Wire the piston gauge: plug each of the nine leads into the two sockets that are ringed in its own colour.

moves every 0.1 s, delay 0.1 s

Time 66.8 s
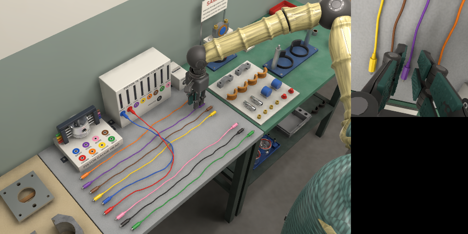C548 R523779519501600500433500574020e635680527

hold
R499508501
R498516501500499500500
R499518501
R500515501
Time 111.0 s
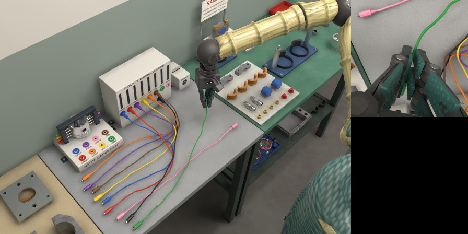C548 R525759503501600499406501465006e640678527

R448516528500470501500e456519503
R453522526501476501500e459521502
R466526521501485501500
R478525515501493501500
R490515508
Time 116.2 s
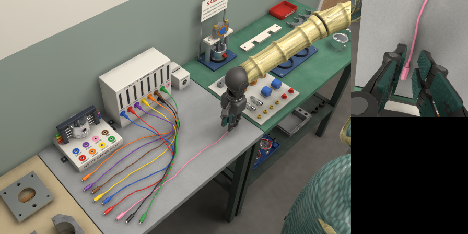C548 R555779490500600500432500574020e659673525

R498518502
R499515501e493506504
R499513500e494507504
R500512499e494504502
R500509500e496502501
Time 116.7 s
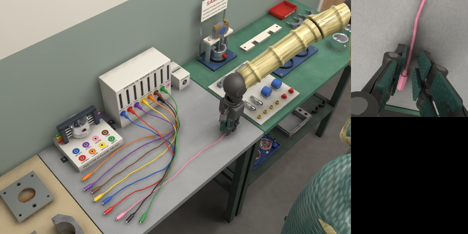C548 R554789490500600500433500574020e655676526

R500505500e497503501
Re499503501
R500502499
hold
R500502499500500499480
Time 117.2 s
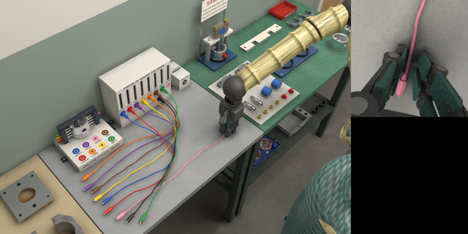C548 R554790490500600500433500574020e655677527

hold
hold
hold
hold
hold
R499485500500498500500
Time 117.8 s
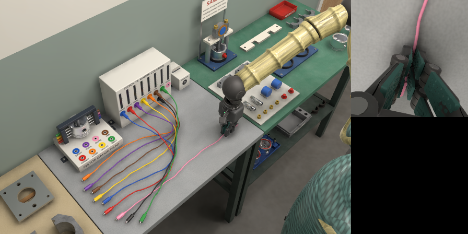C548 R554790490501600500433500574006e654677527

R496469502500494500500e511492495
R490455506500484500500e511493496
R482450511500473500500e506494497
R474454516500465500500e497498499
R467461520500459500500e486502501
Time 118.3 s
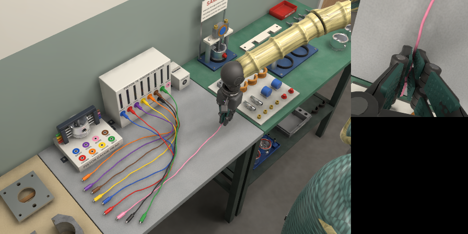C548 R548770494500600500414500550006e657674525

R462472524500457500500e477505503
R460482526500457500500e470508504
R457491528500456500500e467512506
R455499530500456500500e463516506
R455511531501461501500e462519506
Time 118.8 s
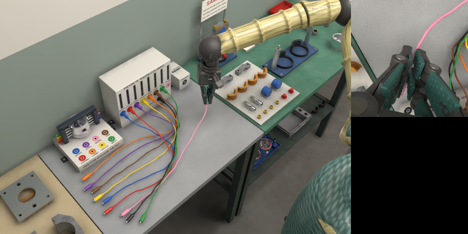C548 R527759509501600499404501471006e641679528

R457521530501467501500e463521506
R466526525501477501500e469520505
R477528517501488501500
R488520510
R495509504501499501500
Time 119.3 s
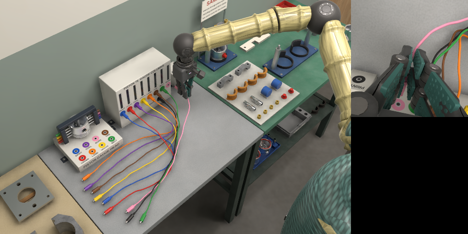C548 R509771522501600499426500433006e626688530

hold
hold
hold
R498499500500499500500
R495499502
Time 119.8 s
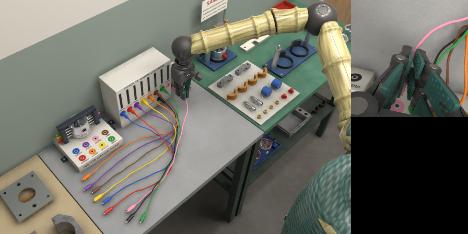C548 R509772523500600500427500432006e626688530

R493500504500499500500
R494500505
R495499505
R496499504
R496500503
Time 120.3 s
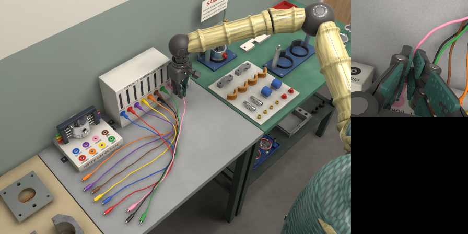C548 R506771525500600500427500431006e623688530

R496500504
R496500504
R495500505e497504501
R494500506
R494500507
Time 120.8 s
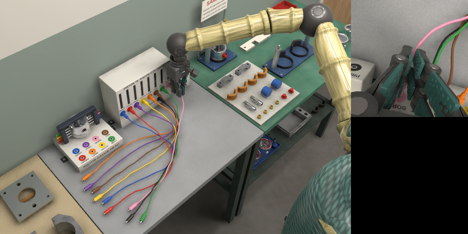C548 R504771527500600499427500431006e622689530

R494500506
hold
hold
R498500502
R500500500501500501514
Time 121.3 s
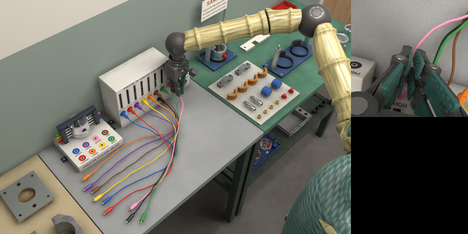C548 R504772528500600499427500431006e621689530

hold
hold
hold
R500498499
R501495498
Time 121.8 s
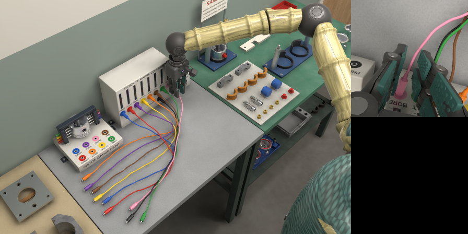C548 R503771528500600500427500431020e621689530

R501491496
R497484487500499500500
R490479476500496500500e492491493
R480479462500491500500e481491490
R473483452500486500500e469491486
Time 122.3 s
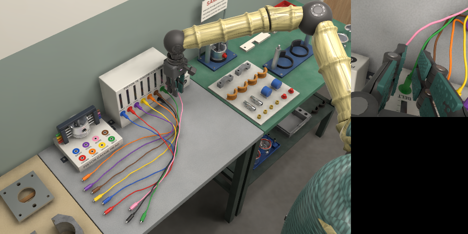C548 R499763518499600500432500426020e618685527

R468488448500481500500e464493484
R466492448500478500500e461497483
R465495449500475500500e460501483
R465497448499473500500e459503482
R465499448499471500500e459505480
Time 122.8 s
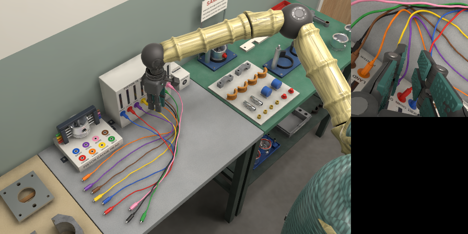C548 R480759489500600500470500405020e596683517

R465500449500470501500e459507479
R466503449500470501500e459510478
R465505449500470501500e458511475
R465508448500471500500e457513472
R465509449500472500500e458513470
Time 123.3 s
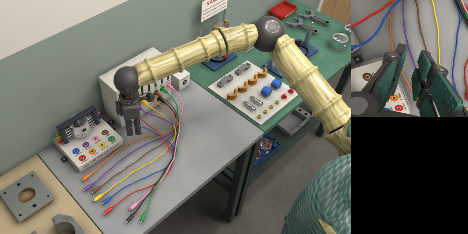C548 R460760462500600500527500404020e572689504

R465512450500474501500e460515469
R466516451500477501500e461518468
R468523454500481501500e463520468
R471528459500484501500e468521470
R480531471500490501500e477521479
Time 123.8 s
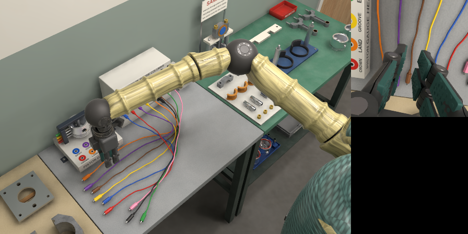C548 R442771436500600499564499423020e550699486

R489529484500496501500
R496518494
hold
hold
hold
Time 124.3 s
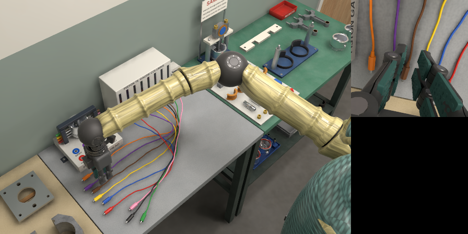C548 R439779431499600499566500425020e546703483

hold
hold
R501508499500499500500
R501516499500498500500
R500518499
R500515499500499500500e498510502
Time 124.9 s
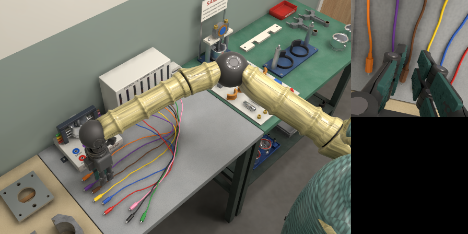C548 R439784431499600499568500426020e546705483

R501513499
R500512500
R500509500
R500506500
hold
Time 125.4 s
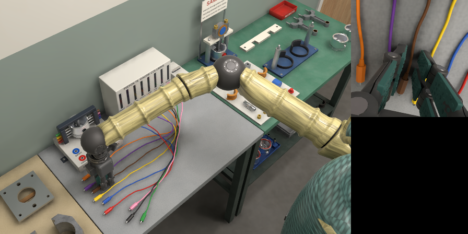C548 R439790431499600499568500427020e545709484

R500501500
R500501500500500500480
hold
hold
hold
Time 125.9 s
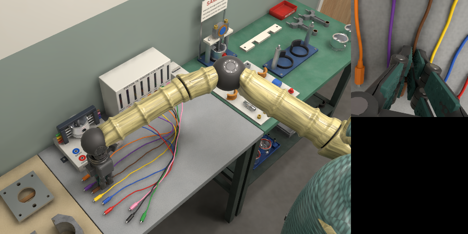C548 R439790431499600499568500427005e545709484

hold
hold
R500483502500498500500
R500465505501494501500e507485503
R500451513503485503500e511479506
R499447522506475506500e515474509
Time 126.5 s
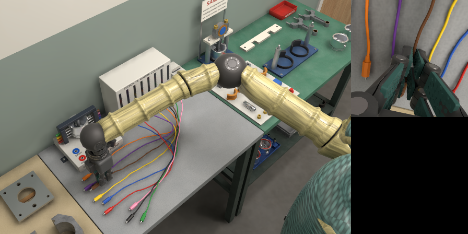C548 R439780433498600500573502432005e548703485

R497449532513467510500e521468512
R496455539521463513500e526466514
R495465541529466514500e527463510
R495474541536471515500e525460503
R495483538542477513500e517460490
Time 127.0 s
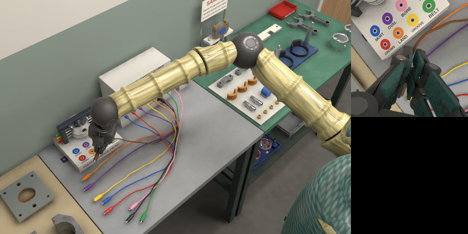C548 R437757453470591529594533493005e561684490

R496488536547483510500e505464476
R496495535549490505500e491471462
R496502534550495502500e478482452
R496512532551500500500e465499445
R496520529548504500500e457517444
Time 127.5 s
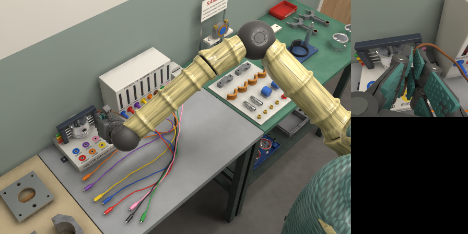C548 R435754473450537578587521545005e555672471

R496528519533504500500e463526459
R498529510518502500500e474527478
R500519504507501500500
R500507501
hold
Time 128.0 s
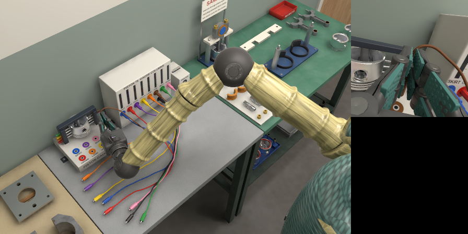C548 R434766481454501589589500546005e543682459

hold
hold
R501504500
R503507500
R502509500
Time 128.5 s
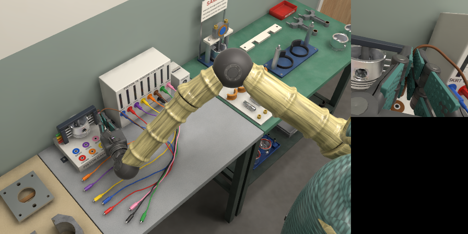C548 R434767481454501589589500546005e542682459

R500508500
R500507500
R500506500
R500506500
R500507499e498506502
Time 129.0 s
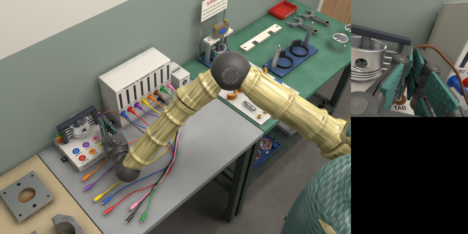C548 R435771481454501589589500546005e541685459

R500508499e498507503
R500509499
R500510500
R500510500
R500510499
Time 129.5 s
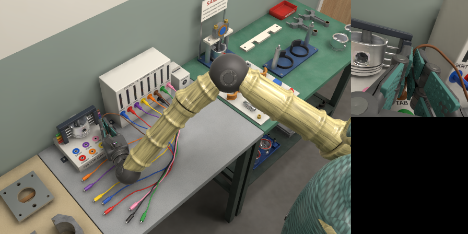C548 R435773481454500589589500546005e540687459

hold
hold
R500505500
R500501500498500498514
hold
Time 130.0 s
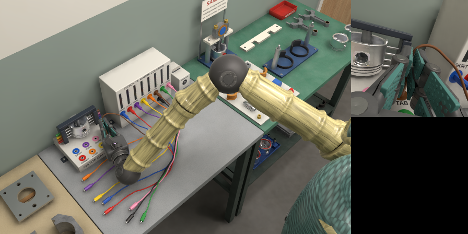C548 R435773481454500589589500546005e540686459

R500499499
hold
R501499499
R503499495e501499501
R506497489e501497499
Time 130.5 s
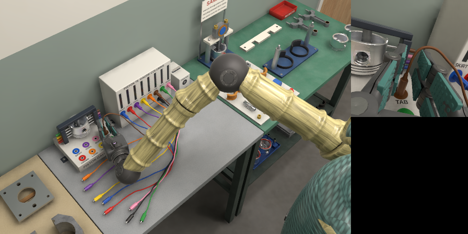C548 R435773480454501589589500546020e541686459

R511494480497500500500e504490498
R516492472492500499500e509483501
R522491464479502496500e520477517
R526490458465503494500e530477536
R527491457457505493500e534485547
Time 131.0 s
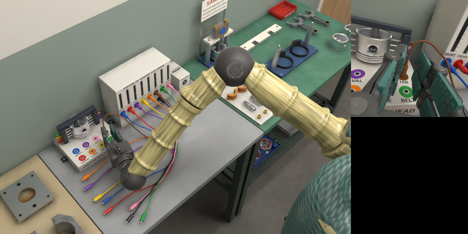C548 R443769465456523587589507544020e549676466

R526493459454508492500e531498551
R525495459453511491500e525511550
R526495458454513490500e519520545
R528496454457517490500e512526537
R530498451461520490500e506528529
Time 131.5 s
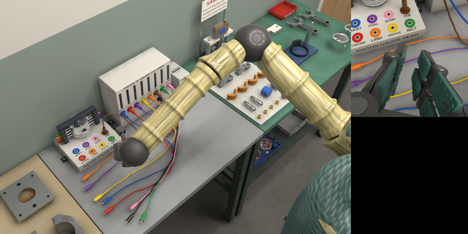C548 R458765441477586545597520513020e561682489

R531502449468521491500e502525520
R532506449475521492500e499521512
R530516452482518493500e495518506
R525525458488515495500e492518502
R517530472493509496500e491518500
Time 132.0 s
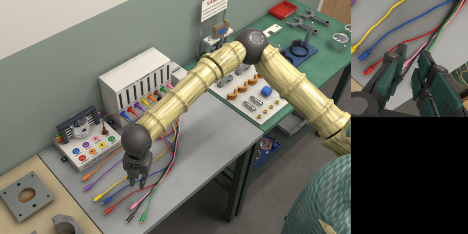C548 R474769414497600503595504471020e560692495

R509530485496504498500e492517500
R503519495
R501506499
hold
hold
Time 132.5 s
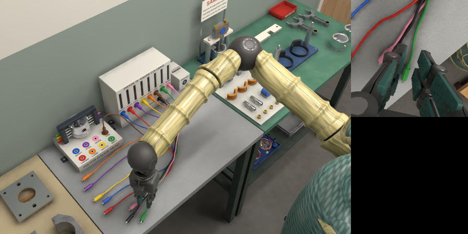C548 R477779408499600499594500465020e558697495

R501509498500500500496
R502516497
R501518497500499499500
R500515499e496510500
R500513500e497509501
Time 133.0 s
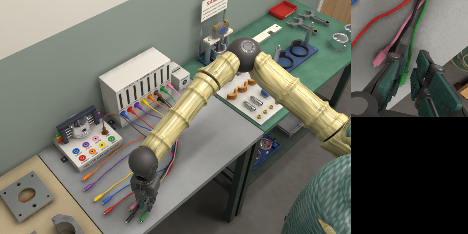C548 R478785407500600499594499465016e556700495

R501512500e498507501
R501510499
R500507499
hold
R500501500500500501492
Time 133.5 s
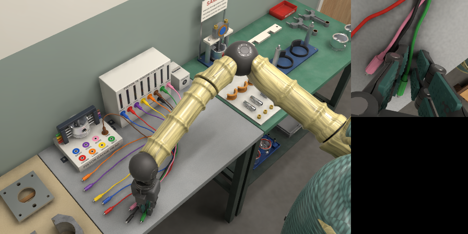C548 R478790407500600499594499466016e556702495

R500501500500500500484
hold
R499501500
hold
hold
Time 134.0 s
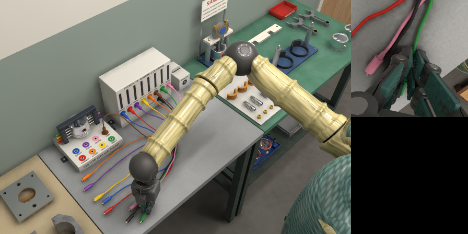C548 R478790407500600499594499466005e556702495

R498484503500499501500
R496465507501498501500e508484502
R491452517503493501500e511480503
R484449527506488502500e512478502
R478454537510484504500e512476499
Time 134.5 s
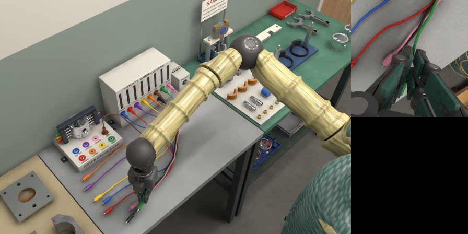C548 R474772415498600503597503476005e560694496

R475459543515481506500e511473495
R472466549524480508500e508467488
R470473553533480510500e505462479
R470480552542481511500e501461470
R471485550548483512500e496463462
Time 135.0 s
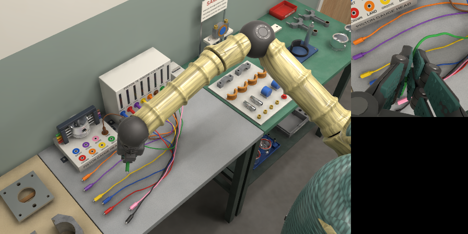C548 R459755442476585546597517518005e564676488

R471491549550487513500e489470455
R471498548550490512500e479483451
R472510547549493511500e468501450
R473521544545496510500e460519453
R481529529530498507500e465529468
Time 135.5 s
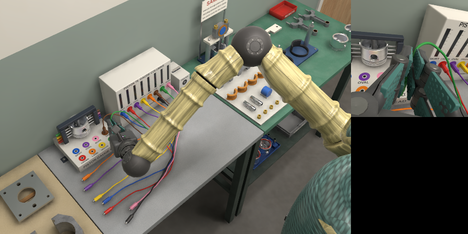C548 R444757469455514588589503545005e551672464

R490530514514499503500e476528485
R497519505505499501500
R500508501
hold
hold
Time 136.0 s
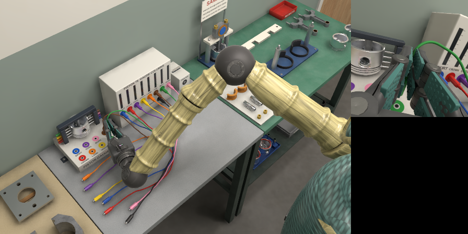C548 R441766473454501589589500546005e544680460

R501504501501500498500
R501507501501500497500
R501508500501500498500
R500508500
R500508500
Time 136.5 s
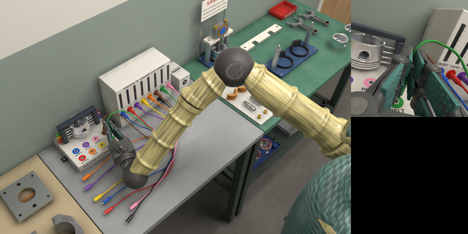C548 R442769473454501589589496546005e543681459

R500507500
R500506500e498506503
R500506500
R500507500
R500508499
